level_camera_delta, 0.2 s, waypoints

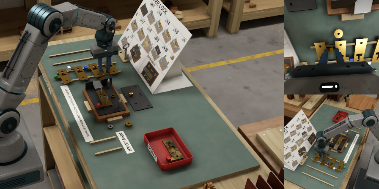R -96 1178 1698, 0 100 0, -92 0 -39, 24. Base. Camera 2104, 4 61 79, 100 -6 0

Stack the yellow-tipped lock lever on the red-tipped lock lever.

R500503500
